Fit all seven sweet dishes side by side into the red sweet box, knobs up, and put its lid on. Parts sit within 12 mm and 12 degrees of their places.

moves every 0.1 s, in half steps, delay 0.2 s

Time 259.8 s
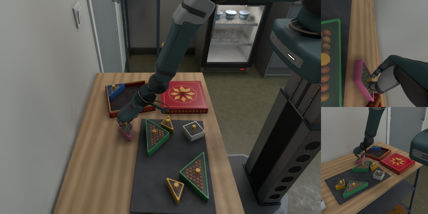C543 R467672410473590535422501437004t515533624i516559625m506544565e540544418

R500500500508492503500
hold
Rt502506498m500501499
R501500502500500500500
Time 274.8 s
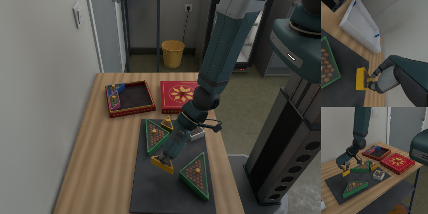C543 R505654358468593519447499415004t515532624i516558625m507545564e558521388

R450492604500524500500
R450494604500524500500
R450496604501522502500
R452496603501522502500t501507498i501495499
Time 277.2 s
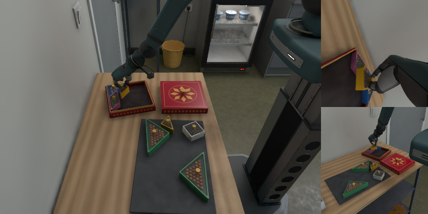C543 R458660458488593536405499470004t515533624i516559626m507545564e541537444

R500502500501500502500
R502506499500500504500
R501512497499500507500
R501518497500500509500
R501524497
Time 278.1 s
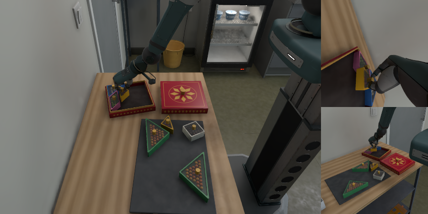C543 R458665458483592536405494470004t515533624i516559626m507545564e540542444

R496518500
R497512499t502506498
hold
hold
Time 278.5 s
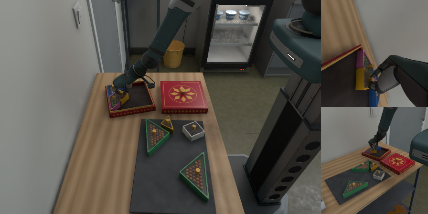C543 R457670458483592536405494470004t515533624i516559626m507545564e539547444

hold
hold
Rt501503499i500497499
Rt500501500i500501500
Rt500498500i500502500
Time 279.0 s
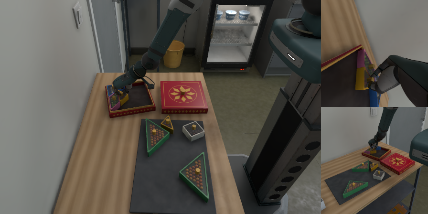C543 R457671458483592536405494470004t516533624i516559626m507545564e539548444

Rt500496500i500504500
Rt500493500i500508500m500500502
Ri499507500m500499505
Rt499498501i499504500m499500504
Rt499500500m499500506
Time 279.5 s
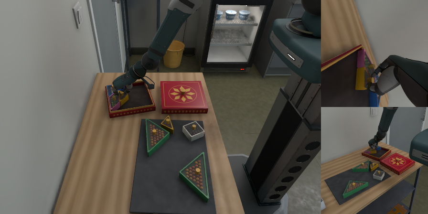C543 R457671458483592536405494470013t516527624i516566626m507545566e539548444

R500494500m500499505
R500484500m500499504
R507472492499500503500m500500502
R519462477496500505500
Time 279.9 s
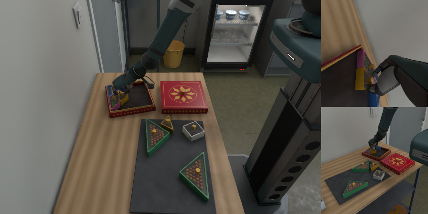C543 R457670458483592536405494470014t515526624i515568626m506543573e539548444

R537460454493500508500
R554468434492498511500m500500501
R563478421490496512500
R567484416490496512500
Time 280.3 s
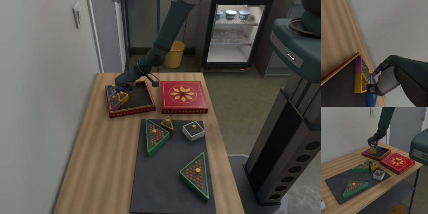C543 R463662451478592533405488471014t515526624i515568626m506544574e540539441

R568488414488494513500
R568490414488492511500
R566492414488492508500
R565494413488490506500
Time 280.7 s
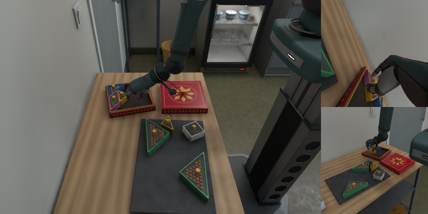C543 R475659435470592526408478469014t515526624i515568626m506543574e541531433

R567498412488488504500
R565498413489488501500
R565498413490486498500
R565498411491486496500
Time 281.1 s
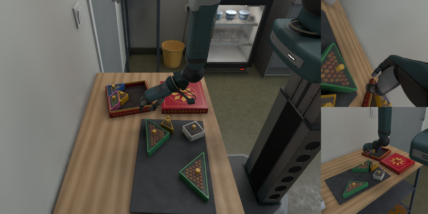C543 R489658416464592516411471465014t515526624i515568626m506543574e542529423

R565500411491484491500
R564502409494484488500
R564502409495482485500
R564504409496482484500
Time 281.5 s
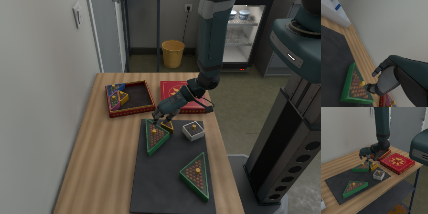C543 R503657398465594506414471457014t515526624i515568626m506543574e545527410

R564506409497482481500
R564506409501482479500
R564508409503482479500
R560512411503482479500
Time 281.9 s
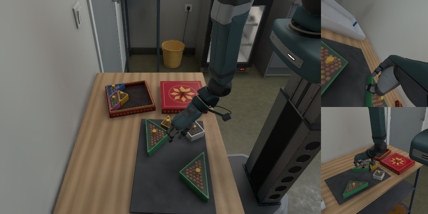C543 R518659377478598500418481446014t515526624i515568626m506543574e551524397

R554514421502484481500
R546516436503488485500
R533518454503492489500
R521516471502494495500
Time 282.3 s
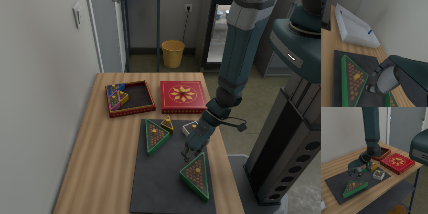C543 R531661360492600501423494436014t515526624i515568626m506543574e558522385

R511512486
R505506493
hold
R500500500500500500500
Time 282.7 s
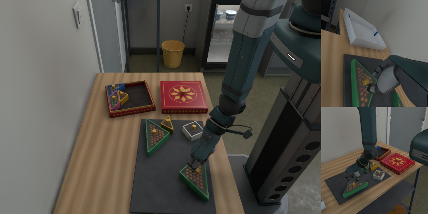C543 R534664355495600501426498433014t515526624i515568626m506543574e561524381

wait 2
R500508500
R502514499
R502520499
R500522500t500505500i500494499
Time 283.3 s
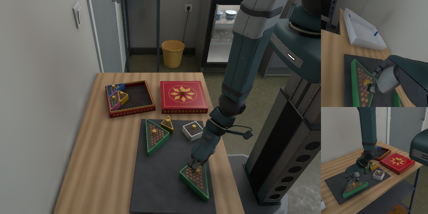C543 R534665355495600501426498433014t515526624i515568626m506543574e561525380

R500520500t500510500
R500512500i500494500
Rt500503500i500496500
Rt500497500i500496500
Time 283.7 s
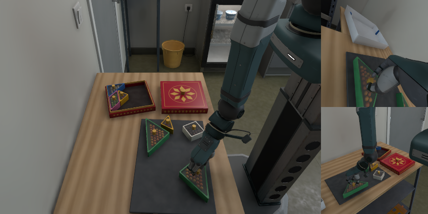C543 R535669354496600501426498433008t515531624i515564625m506543574e560529379

Rt500501499i500498499
Rt501506498i501495498m500500498
Rt501509498i501493498m500500497
Rm500500497
Rm500500497
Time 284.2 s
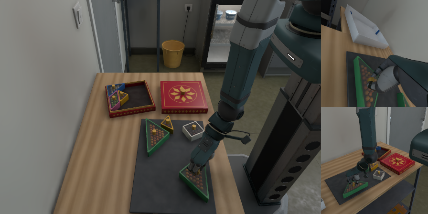C543 R535670354496600501426498433003t515533624i516560625m506544574e560530379

R498494501t500506498m500500497
R494488501m500500497
R479488502500504500500
R462492506500506500500m500500497
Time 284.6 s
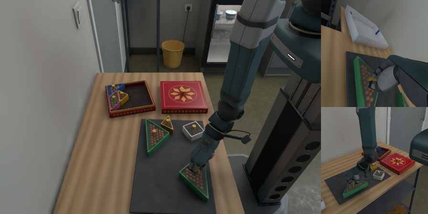C543 R534669354495600501426497433003t515534624i516560625m506544570e560530379

R458498506500506500500
R464502505500506500500m500500497
R479506504
R494510501m500500497
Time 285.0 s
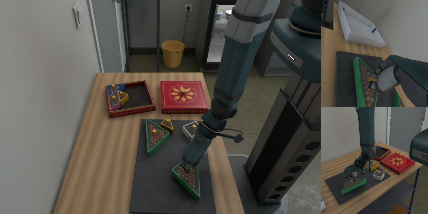C543 R527668355496600502423498436003t515534624i516560625m507544566e558528382

R500506500497502499500
R500502500496506497500
R500498500493512495500
R502498499489518492500
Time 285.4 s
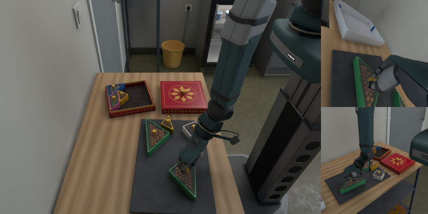C543 R526670355496600501422497437003t515534624i516560625m507544564e557530382

R503498496484524490500
R504500495481528489500
R504500495479528490500
R503500496479528490500
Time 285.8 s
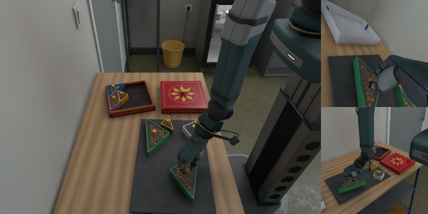C543 R526669354502600491413497450003t515534624i516560625m507544563e557530383

R502500495478528491500
R503500496478528491500
R503502496477528489500
R503502496477528489500
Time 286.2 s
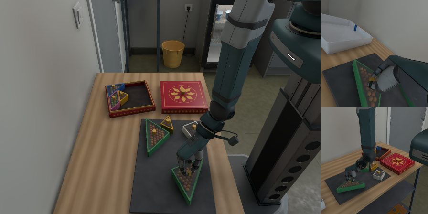C543 R527669353505597475405497469003t514534624i516560625m507544563e557532382

R500502496476526492500
R500502496476526492500t502507499m500501499
R501502497479522490500
R501502497483518493500
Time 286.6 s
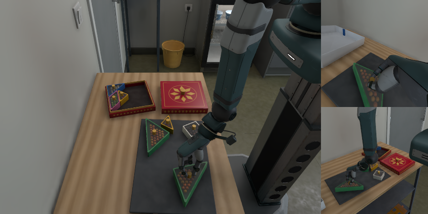C543 R527669351505591460401500487003t514534624i516560625m507544563e556535382

R501500497487512496500
R502500499492508497500
hold
hold
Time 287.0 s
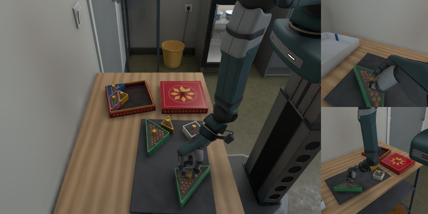C543 R527669350503585447400505501003t514534624i516560625m507545562e556537382

hold
R500500500503498501500
R500500500504496503500
R499500498508492503500
R499498498513488503500
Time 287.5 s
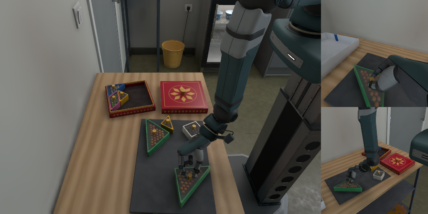C543 R527669350503585447400505501003t514534624i516560625m507545562e556537382

R501494497516482505500
R500492496518478509500
R500488496518478509500
R500480496514482506500
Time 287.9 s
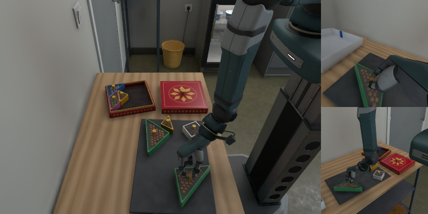C543 R527669350506590456400502491003t515534624i516560625m507545562e556535382

R501464497508490503500
R498448501
R489446514502502499500
R477452530500508500500
